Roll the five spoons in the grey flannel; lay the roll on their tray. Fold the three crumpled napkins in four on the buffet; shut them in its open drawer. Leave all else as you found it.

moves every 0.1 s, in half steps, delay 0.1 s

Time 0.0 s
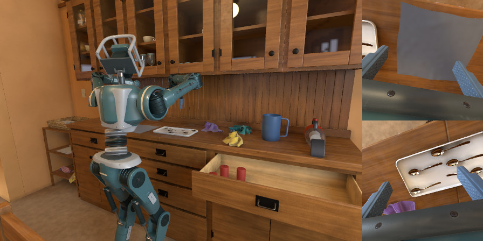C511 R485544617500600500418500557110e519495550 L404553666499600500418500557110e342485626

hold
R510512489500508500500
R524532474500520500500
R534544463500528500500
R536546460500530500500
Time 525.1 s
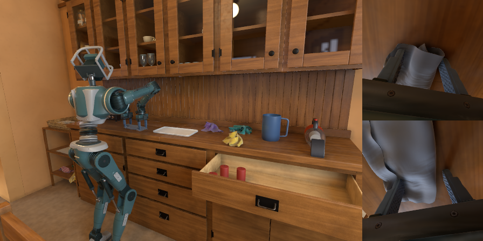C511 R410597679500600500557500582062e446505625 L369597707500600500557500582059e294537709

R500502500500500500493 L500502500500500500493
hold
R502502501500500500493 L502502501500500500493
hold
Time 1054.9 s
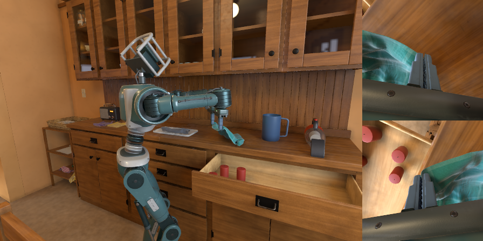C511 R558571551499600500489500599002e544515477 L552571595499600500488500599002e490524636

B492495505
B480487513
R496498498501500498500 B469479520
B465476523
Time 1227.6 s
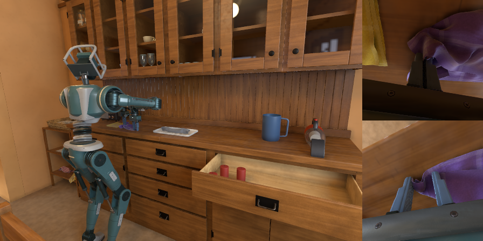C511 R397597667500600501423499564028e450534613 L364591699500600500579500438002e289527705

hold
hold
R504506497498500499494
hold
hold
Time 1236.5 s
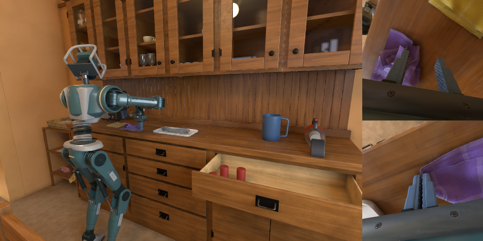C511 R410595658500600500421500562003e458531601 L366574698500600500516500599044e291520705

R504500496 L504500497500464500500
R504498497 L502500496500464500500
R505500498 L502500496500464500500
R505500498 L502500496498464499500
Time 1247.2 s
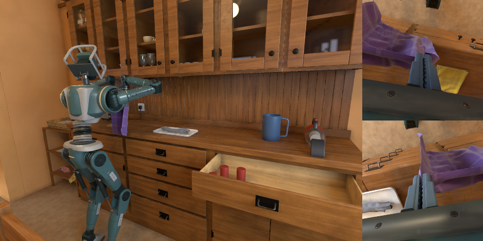C511 R387542642497600494414500550003e453504609 L351541663496600494414500551002e290503703

hold
hold
hold
hold
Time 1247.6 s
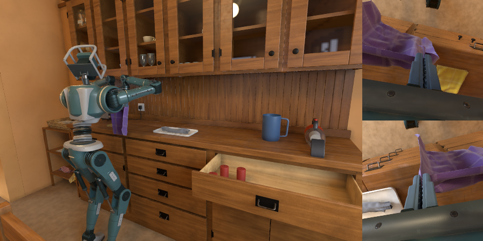C511 R387542642496600494414500550003e453504609 L351541663496600494414500551002e290503703

hold
hold
hold
hold
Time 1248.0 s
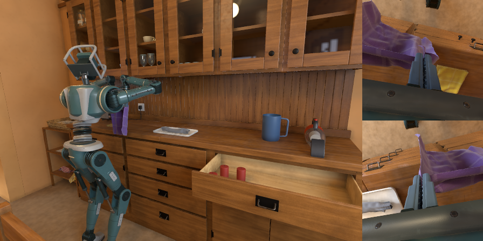C511 R387542642496600494414500550003e453504609 L351541663496600494414500551002e290503703

hold
hold
hold
hold
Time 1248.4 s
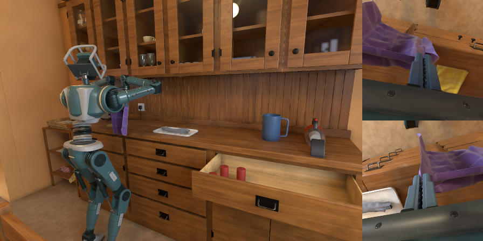C511 R387542642496600494414500550003e453504609 L351541663496600494414500551002e290503703

hold
hold
hold
R500500500500496500500
R502500501500490500500 L502502501500502500500
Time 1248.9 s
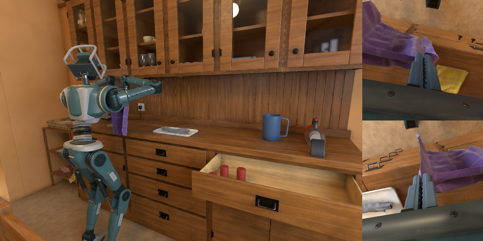C511 R387542642496600494414500550003e453504609 L351541663496600494414500551002e290503703

R504502502500482500500 L501502503500504500500
R503502504502476501500e501500498 L503504504501506498500
R504504504503470499500e501488494 L503504504503508499500
R504504504503468499500e502484492 L503504504503508499500
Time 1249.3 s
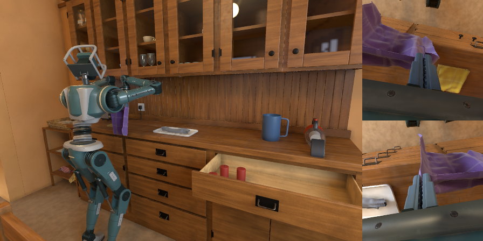C511 R388542642497600495408499540003e453504609 L351542663497600495415500553002e290504703

R504504504503466499500 L504504504503508499500
R505502507503466499500 L505506507501508498500
R510504512504470500500 L509506513504508497500
R515504519505474498500 L516504522506508496500
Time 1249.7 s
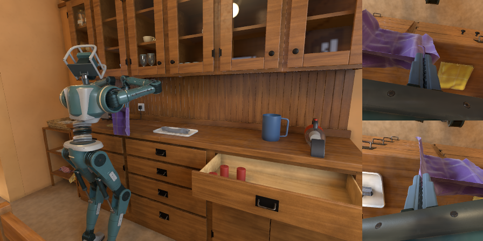C511 R389543644498600496401499515003e453503608 L352543664497600496419500558002e290504703

R522506527507476495500 L523504530509508496500
R528506534508476493500e504502496 L527506536509508496500
R527506531507478495500 L525506535509508496500
R522504527507482495500 L521506529507506495500
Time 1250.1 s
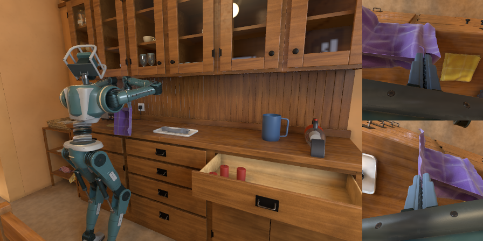C511 R393544649501600501400501496003e453505608 L357544670501600502422499563002e292505703

R515504519506486496500 L514504521506504496500
R510502512504492497500 L509502513503504499500
R504500504501496498500 L505500507
hold
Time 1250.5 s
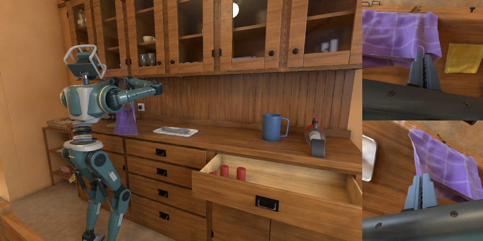C511 R397545654503600506401504486003e454506607 L360545675503600505425499566002e292506703

hold
hold
hold
hold
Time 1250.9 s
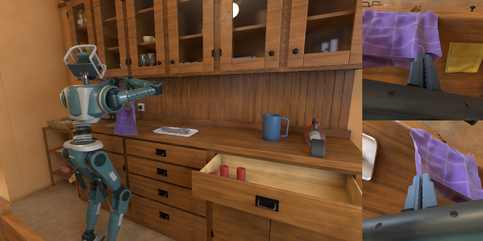C511 R397545654503600506401504485003e454506607 L361545675503600505425499566002e293506703

hold
hold
hold
R504500504501498498500 L502500505503500499500
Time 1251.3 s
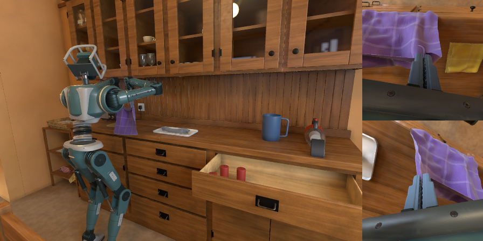C511 R397545654503600506401504485003e454506607 L361545675503600505425499566002e293506703

R510500512504496497500 L507500513505500498500
R515502519507494495500 L514502521509500496500
R521502526511492492500 L521502529513500493500
R525502535513490488500 L526502538515502492500
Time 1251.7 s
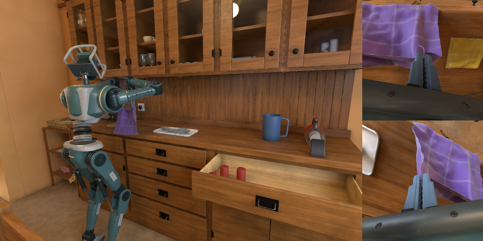C511 R399545657506599510402507482003e454506607 L363545678506599510425498566002e293506703

R529502539513490487500 L530502542516502490500e501492498
R530502542515488488500 L531502545517502488500
R532502543516488486500 L531500545519500489500
R530504542516490486500 L529504544519500489500
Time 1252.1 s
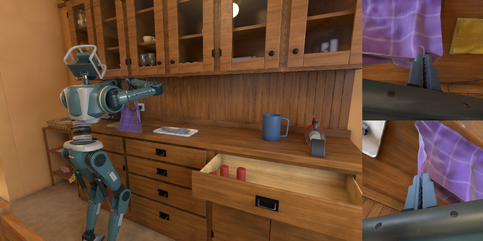C511 R405545665513597521405518476003e454507607 L369546687513597521425496567002e293505703

R530506542515492488500 L529508544517500488500
R530510542515494488500 L529510544517500488500
R530512542517496488500 L529512544518500491500
R530512542517496488500 L528512543518500491500
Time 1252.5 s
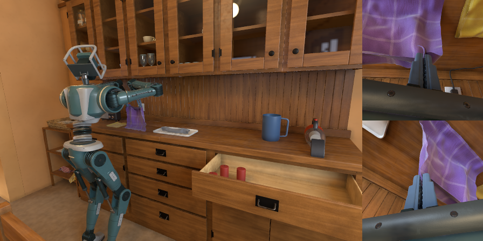C511 R411547674521592532408530473003e455508607 L376547696521592533425493566002e294506703

R529512541515498488500 L528512543516500490500
R526520538511500492500 L525520539511500492500
R525526535505504498500 L522526536
R524528532504506502500 L521528533
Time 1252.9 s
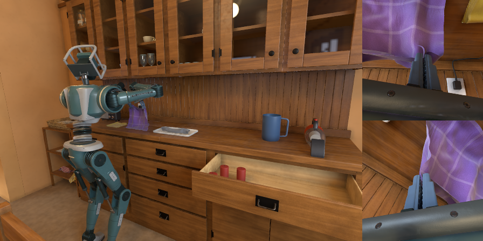C511 R417551683526588541411538476003e455510607 L381551704526587541425492565002e296509704

R522530531501506503500 L522530531
R522530531501506503500 L521530533
R522530531501506503500 L521530533500500500500e516510499
R521532529498510508500 L519532530494500504500
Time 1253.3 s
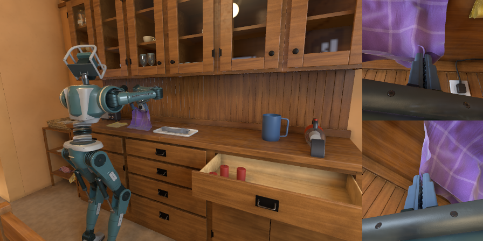C511 R421557689526588540409536480003e454514609 L386557711526587541424492565002e298513704

R520532528494516513500 L518532527487498507500
R520534528490518515500 L518532527485498508500
R520532528487518516500 L518532527485498508500
R519532525487518516500 L518532527485496508500
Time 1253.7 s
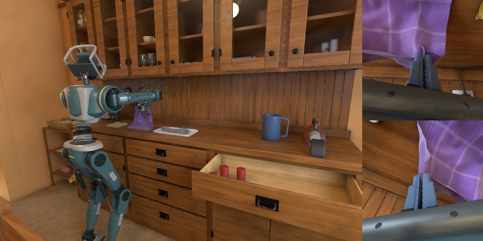C511 R426564696521592532404526489003e452518612 L390564717521592533424494565002e303516703

R517530524490518515500 L518530527485496508500
R517532524487520516500 L517530524481496511500
R515530523483522516500 L513528522481494511500
R512526520483522516500 L512526520481494511500
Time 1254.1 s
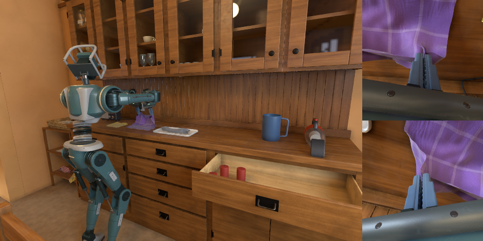C511 R430571701513597520401513502003e448521618 L394571723513597521422497563002e311519702

R510522516487520513500 L512524517484496510500
R510518512491514509500 L510516512487496507500
R505510507495508506500 L505510507492498503500
R501504503496504503500 L503504504497500501500
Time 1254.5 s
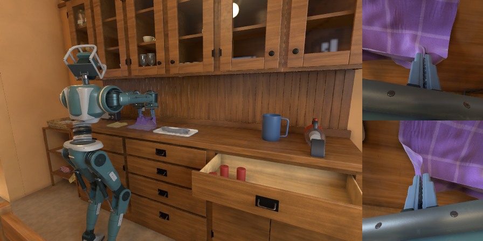C511 R432576704506599510401505514003e442523624 L396575726506599510420499560002e320522698

hold
hold
hold
hold
R500506500499504502500 L498506499499498502500
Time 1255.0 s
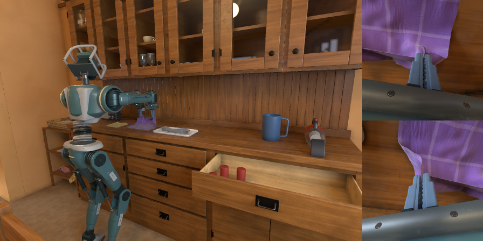C511 R432576704506599509401504515003e441523625 L396576726506599509420499561002e322522698

R498512499498510504500 L497512496496498503500
R496524496496516504500 L497524492494498504500
R493532492493522505500 L496534489491496504500
R491540487493524505500 L492540485491494504500
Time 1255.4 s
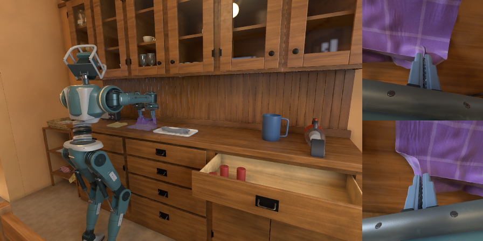C511 R431579704504600507402502521003e441525626 L396579725504600507420499560002e322523697

R488542483495524506500 L489542481494492504500
R488540483496520504500 L487540482494490504500e492514503
R489532486496516503500 L487534482495492502500
R492524489497512501500 L491522487497494501500
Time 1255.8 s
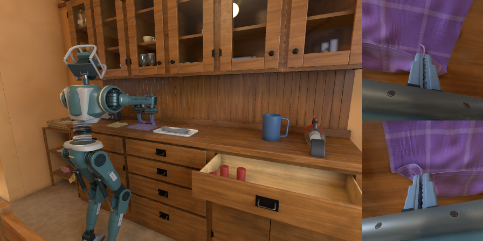C511 R429587700501600502407500538003e440529625 L394588721501600501416500555002e322528697

R495514493497508501500 L496514491
L497506496499498502500
hold
R500500500
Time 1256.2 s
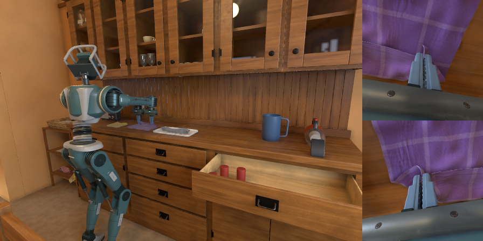C511 R428591699500600500410500543003e441531625 L392591719500600500415500552002e321529697

hold
R500500500500500500511 L500500500500500500512
hold
hold
hold
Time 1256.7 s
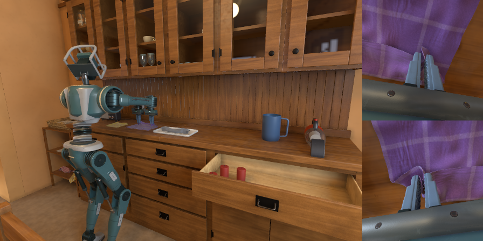C511 R428591699500600500410500543013e441531625 L392591719500600500415500552012e321529697

R500500500500500500512 L500500500500500500512
hold
hold
hold
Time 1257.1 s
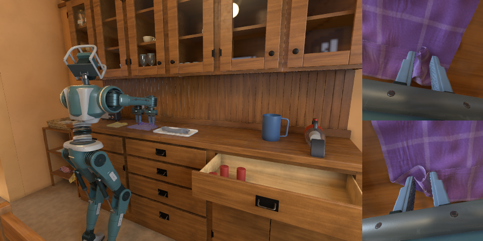C511 R428591699500600500410500543026e441531625 L392591719500600500415500552026e321529697

R500500500500500500510 L500500500500500500510
R500496500 L500496500
R500492500500500500509 L500492500500500500509
R500484500 L500486500
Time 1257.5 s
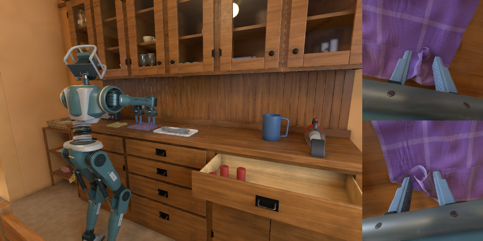C511 R428591699500600500410500543036e441531625 L392591719500600500415500552036e321529697

R500480500 L500482500
R500486500 L500486500
hold
hold
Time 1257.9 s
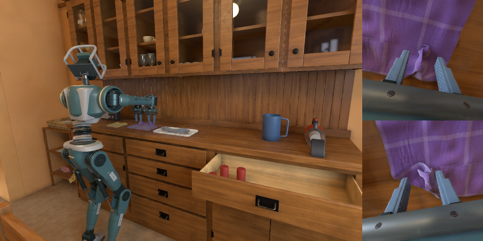C511 R428587699500600500410500543044e441530625 L392588719500600500415500552044e321528698

hold
hold
hold
R500494500500500500504 L500494500500500500504
R499488497502502501500 L500488500500498500500
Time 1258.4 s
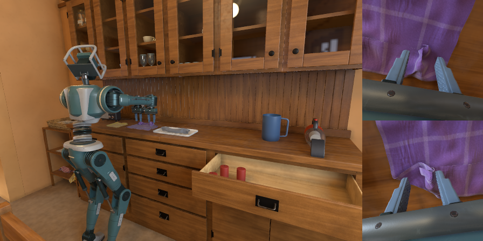C511 R428587699500600500410500543044e441530625 L392587719500600500415500552046e321528698

R499478497502504501500 L498478499501496498500
R500472496500506500500 L496470498500496500500
R500468496500508500500 L495466497500496500500
R499470493500506500500 L496470496500496500500
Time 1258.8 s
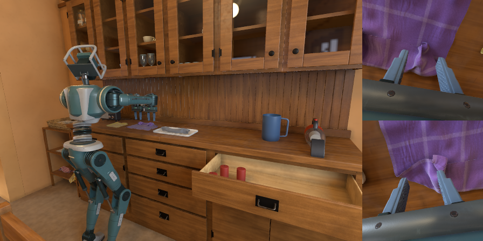C511 R428582698500600500411500546048e442528624 L392582719500600500413500550048e320526698

R496482485 L488484489
R492498476 L479498480
R488506465 L469506473
R485508454 L462508465
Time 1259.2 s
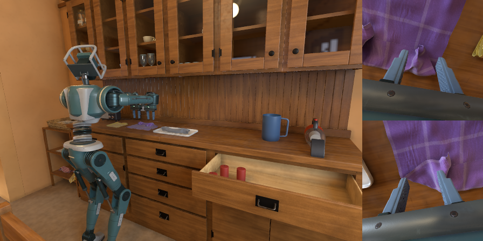C511 R426580694500600501412500548048e445526622 L388579716500600500413500549048e316524700

R483508445 L453508456e441500515
R480508441 L447508453
R480508443 L451508455
R481510448 L455512460
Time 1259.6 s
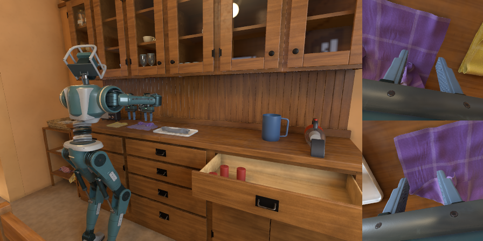C511 R422581682500600501412499548048e451528614 L378581707500600501413500549048e304525703

R482520455 L467520463
R482528464 L477528466
R485528472 L483528471
R488526476 L487524478
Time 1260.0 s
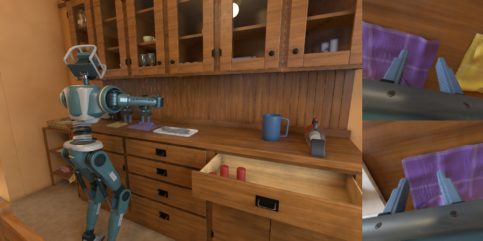C511 R418586673500600501412499548048e455530608 L371586699500600500413500549048e297528704

R492518485 L491518482
R496510491 L495512488
R496506496
hold
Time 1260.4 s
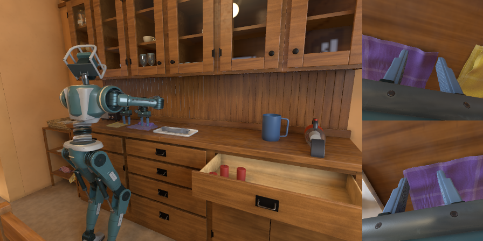C511 R417589670500600501412499548048e455532605 L370589696500600500413500549048e295530704

R500500500
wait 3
R500502500500502500500 L500504500
R501508498 L500508500
R501516494 L503516499
